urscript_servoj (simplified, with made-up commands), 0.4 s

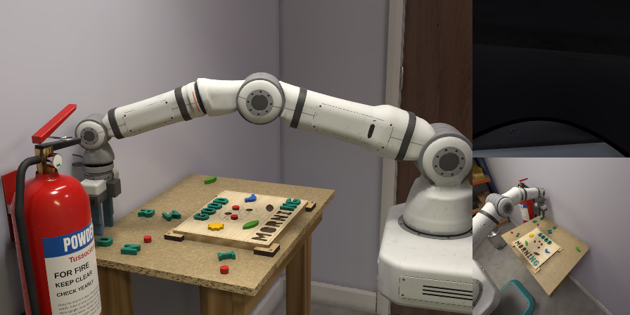R joints -13 66 40 0 73 10, 788 174 46, 1 0 -100, 6 -100 0, 41. Torso joints 502. Base. Camera 92 1282 579, 30 -91 -29, -95 -31 -3
servoj([-0.2353, 1.1579, 0.7012, -0.0009, 1.2772, 0.1768])
rq_move(160)
set_torso([0.502])
set_base([0.000, 0.000, 0.0000])

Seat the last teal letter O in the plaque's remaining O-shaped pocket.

servoj([-0.2376, 1.1464, 0.7188, -0.0068, 1.2608, 0.2544])
rq_move(150)
